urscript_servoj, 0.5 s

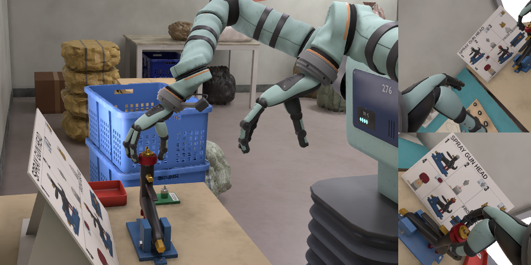R joints 114 62 -112 110 -132 57 -112, 547 -159 979, 0 0 -100, 100 7 0, 43, tips 14 12 105, 21 67 106, 5 68 106. L joints 83 80 -44 135 114 -112 111, 419 201 1111, 0 0 -100, -100 0 0, 81, tips 13 10 103, 18 -89 104, 3 -90 105. Torso joints 239. Base. Camera 762 948 1350, -27 -92 -27, -96 27 4
servoj([1.9865, 1.0783, -1.9461, 1.9276, -2.3004, 0.9973, -1.9536]) # right
rq_move(118) # right
set_thumb([0.014, 0.012, 0.105]) # right
set_index([0.021, 0.067, 0.106]) # right
set_middle([0.005, 0.068, 0.106]) # right
servoj([1.4440, 1.3883, -0.7675, 2.3615, 1.9981, -1.9626, 1.9424]) # left
rq_move(0) # left
set_thumb([0.013, 0.010, 0.103]) # left
set_index([0.018, -0.089, 0.104]) # left
set_middle([0.003, -0.090, 0.105]) # left
set_torso([0.239])
set_base([0.000, 0.000, 0.0000])

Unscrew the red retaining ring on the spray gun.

servoj([2.0439, 0.8316, -1.9628, 1.7767, -2.2816, 1.5705, -1.4783]) # right
rq_move(91) # right
set_thumb([0.014, 0.008, 0.105]) # right
set_index([0.020, 0.071, 0.106]) # right
set_middle([0.005, 0.071, 0.106]) # right
servoj([1.4449, 1.3872, -0.7683, 2.3608, 1.9983, -1.9635, 1.9430]) # left
set_base([0.000, 0.000, 0.0004])
